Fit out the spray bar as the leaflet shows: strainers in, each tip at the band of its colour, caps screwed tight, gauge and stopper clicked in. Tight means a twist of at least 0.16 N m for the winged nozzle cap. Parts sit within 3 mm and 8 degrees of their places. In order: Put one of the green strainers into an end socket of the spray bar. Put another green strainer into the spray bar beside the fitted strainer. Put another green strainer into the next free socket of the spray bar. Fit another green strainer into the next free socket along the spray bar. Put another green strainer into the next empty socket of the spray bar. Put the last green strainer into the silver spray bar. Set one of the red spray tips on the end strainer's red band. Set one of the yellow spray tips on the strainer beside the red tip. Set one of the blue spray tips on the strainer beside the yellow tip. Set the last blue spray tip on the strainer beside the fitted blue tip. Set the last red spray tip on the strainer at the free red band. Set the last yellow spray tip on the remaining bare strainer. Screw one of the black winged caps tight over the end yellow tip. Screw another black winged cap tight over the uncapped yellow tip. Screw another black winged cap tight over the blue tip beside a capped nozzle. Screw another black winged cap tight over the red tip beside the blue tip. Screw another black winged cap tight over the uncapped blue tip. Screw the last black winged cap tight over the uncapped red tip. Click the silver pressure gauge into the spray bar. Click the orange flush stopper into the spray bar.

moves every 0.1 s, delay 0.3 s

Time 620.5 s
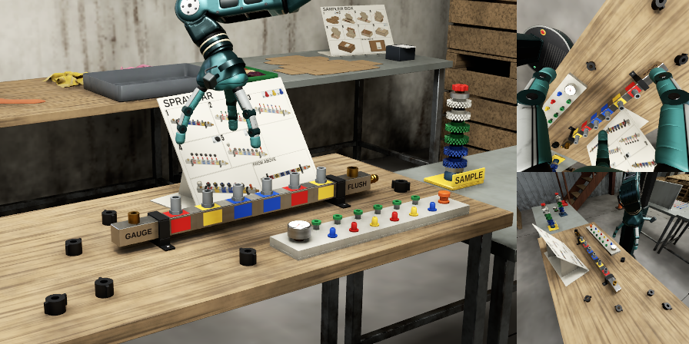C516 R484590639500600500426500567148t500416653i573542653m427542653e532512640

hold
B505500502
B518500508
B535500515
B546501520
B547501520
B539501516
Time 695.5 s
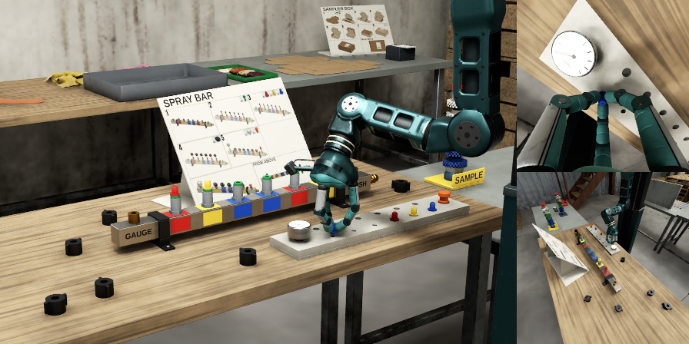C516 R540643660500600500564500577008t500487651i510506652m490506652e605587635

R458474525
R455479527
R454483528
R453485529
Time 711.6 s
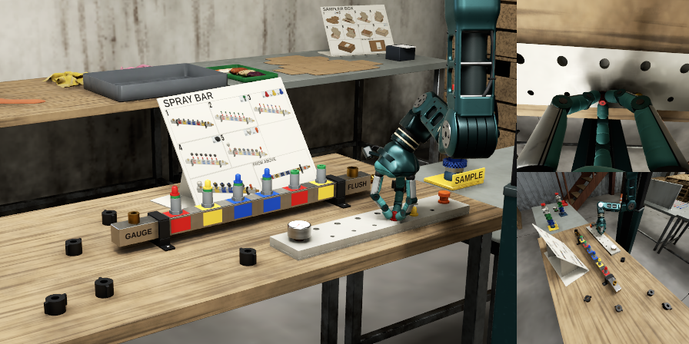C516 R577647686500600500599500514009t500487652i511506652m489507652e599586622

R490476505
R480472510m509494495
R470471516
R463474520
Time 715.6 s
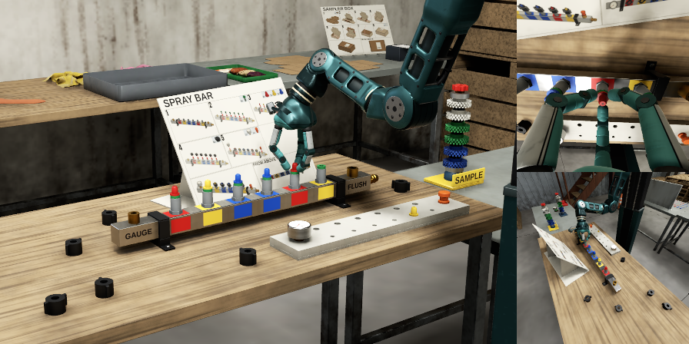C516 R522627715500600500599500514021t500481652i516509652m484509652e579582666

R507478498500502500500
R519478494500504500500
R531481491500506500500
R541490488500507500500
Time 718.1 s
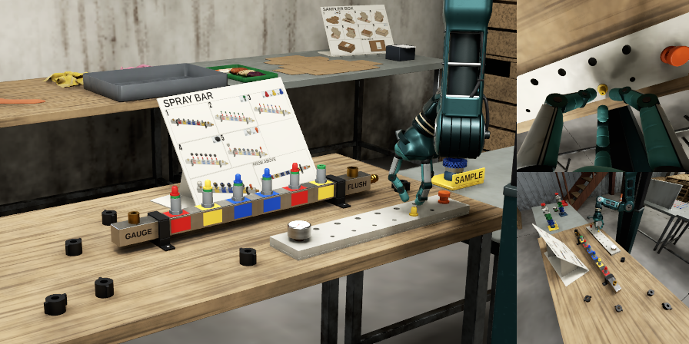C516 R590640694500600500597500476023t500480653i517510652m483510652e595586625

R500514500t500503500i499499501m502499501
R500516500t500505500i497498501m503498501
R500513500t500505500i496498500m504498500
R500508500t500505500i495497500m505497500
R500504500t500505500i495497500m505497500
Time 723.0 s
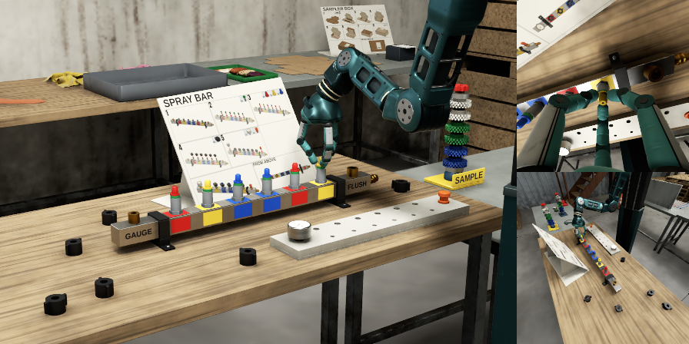C516 R538627727500600500597500476018t500482652i515509652m485508652e585583665

R501488500500501500500t500488500i511506500m489506500
R504480502500503500500
R508476505500506500500t500493500
R519477511500509500500
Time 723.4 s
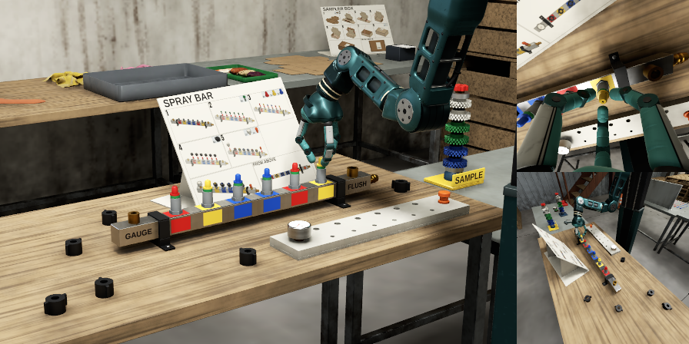C516 R538625727500600500597500476029t500477652i519511652m480511652e585583665

R531482518500512500500
R541493523500514500500
R546504525500515500500
R547515525500516499500
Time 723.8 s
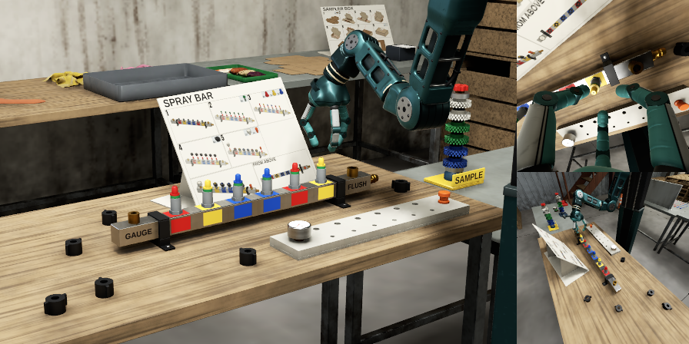C516 R544616730500600500594500466047t500468652i528516652m473516652e585583667

R545522525500516499500
R542527524500516499500
R541530523500516500500
R539532523501516500500
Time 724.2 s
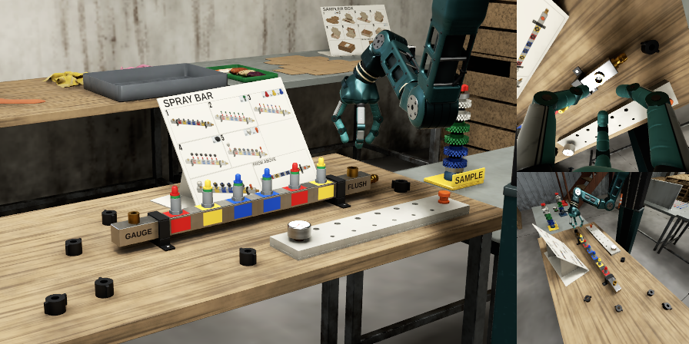C516 R564619740500600500584500445047t500468652i528516652m472516652e591583669

R537533522501516499500
R532531520501515499500
R526526517501512500500
R518518511501508500500
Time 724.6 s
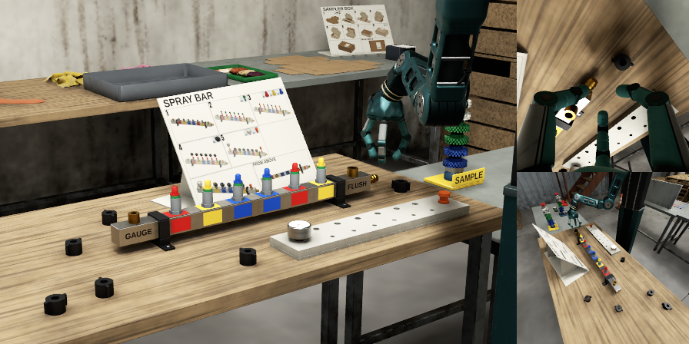C516 R582632750499600499568500427048t500468652i528516652m472516652e596582671

R510510507501505499500
R504505503
R501502501
hold
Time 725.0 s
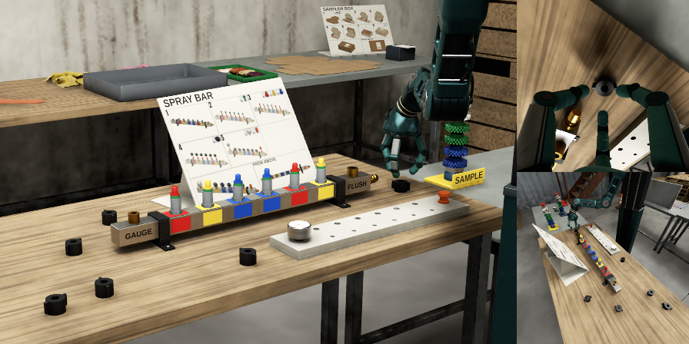C516 R592642756499600500556500417048t500468652i528516652m472516652e599581675

R500500500
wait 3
R500507500500501500500
R500514500t500502500i498499500m502499500
R500516500500501500500t500508500i493496500m507496500
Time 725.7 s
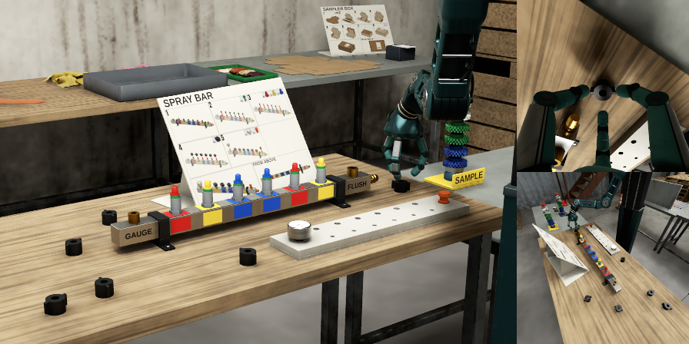C516 R593643757500600500555500417048t500468652i528516652m472516652e599580676

R500514500t500512500i490494500m510494500
R500511500t500502499i497498499m503498499
R500508500t500507497i491495496m510494496
Rt500511495i485491492m516491492
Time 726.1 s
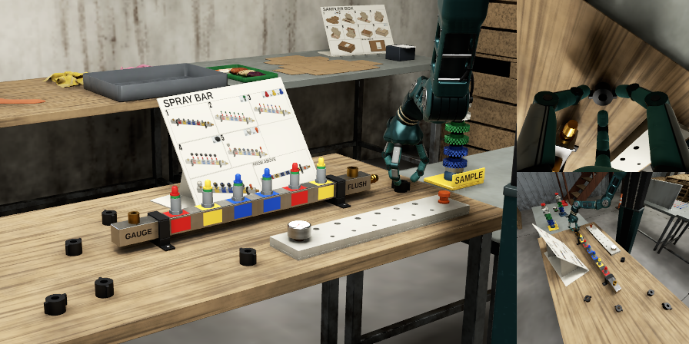C516 R593648756500600500554500416043t500470652i526515652m474515652e599580676

R500502500t500515494i481489491m519489491
Rt500514495
Ri483490492
R500500500
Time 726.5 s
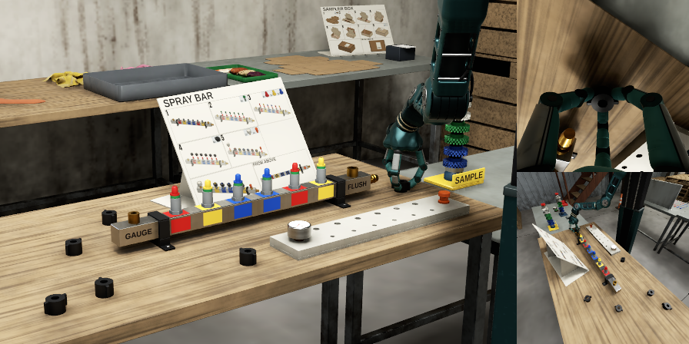C516 R593651756500600500554500416029t500477651i520512651m481511651e599580677

R500496500
R499490499500499500500
R496478498500497500500
R492469495500496500500
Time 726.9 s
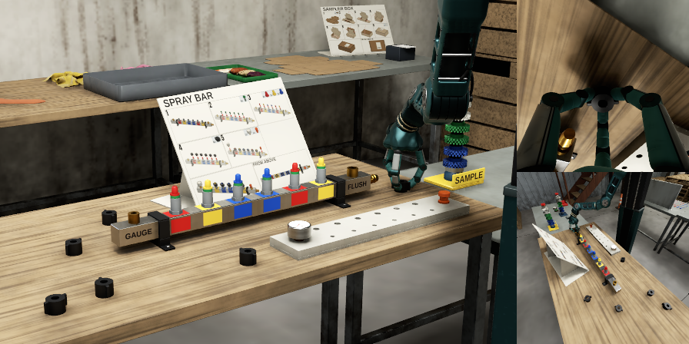C516 R593651757500600500554500416028t500477651i519511651m481511651e599580677

R483463490500494500500
R475461484499493500500
R468464481499493500500
R463469479499493500500
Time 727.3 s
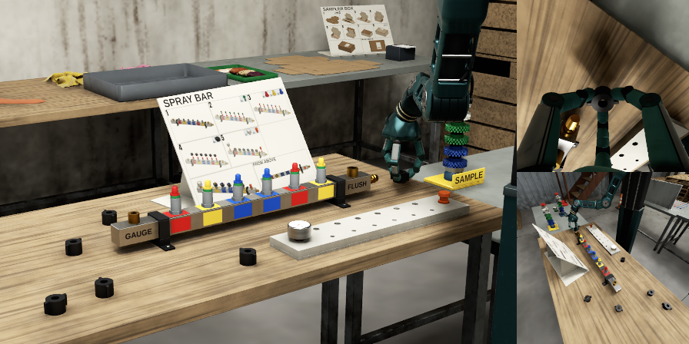C516 R591643756500600501557500418028t500477651i519511651m481511651e599581675

R460473477500492500500
R459477476500492500500
R458481475499493501500
R456485475499493501500
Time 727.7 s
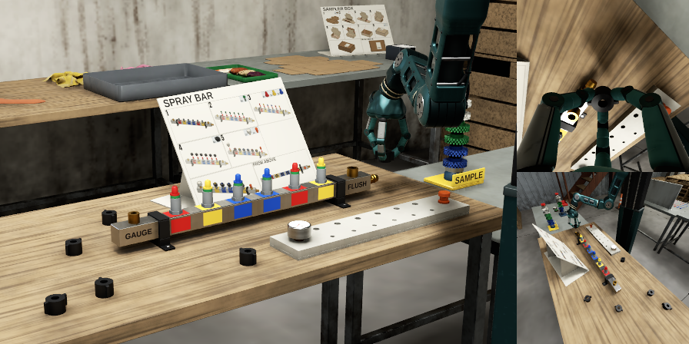C516 R578627748500600500565500424028t500477651i519511651m481511651e595583670

R455490474499492500500
R455494474500492500500
R460499477500494501500
R468503482500495501500
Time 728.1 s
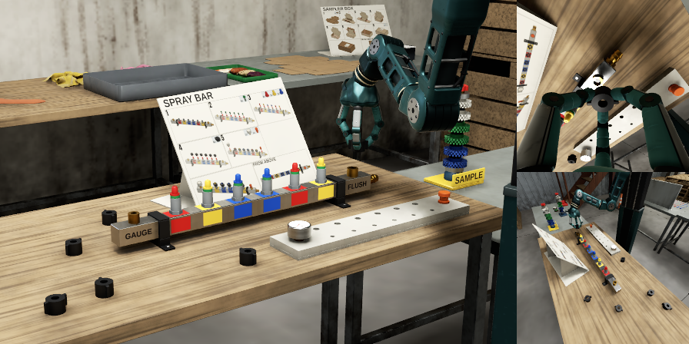C516 R559619738500600500573500432028t500477651i519511651m481511651e590584666

R479504488499496500500
R488504493
R494502497
hold
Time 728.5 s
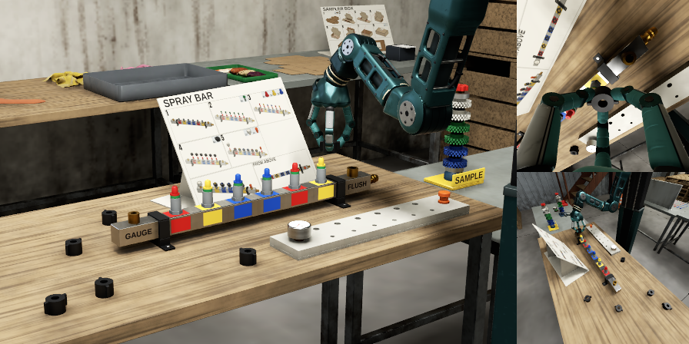C516 R542618728500600501580500440028t500477651i519511651m481511651e586584663

R499500500
hold
hold
hold
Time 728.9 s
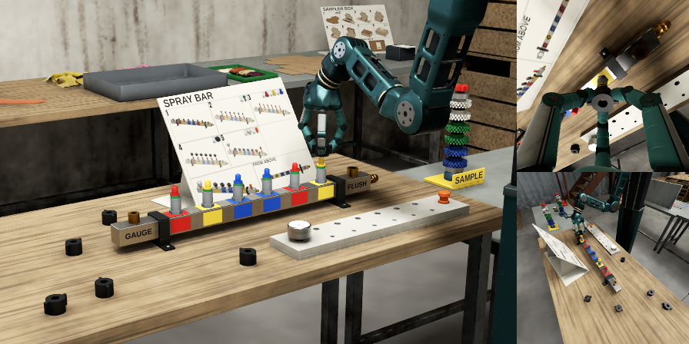C516 R539619726500600500581500441028t500477651i519511651m481511651e584584663

hold
R500504500
R500508499
R500513499
R500516500
R500516500
R500514500
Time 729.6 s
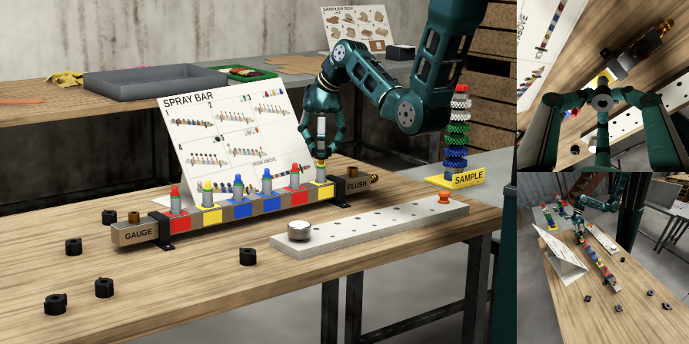C516 R539621726500600500581500441028t500477651i519511651m481511651e585584662

R500511500
R500508500i482491492m518491491
Ri482491492m518491491
R500501500i482491491m518491491
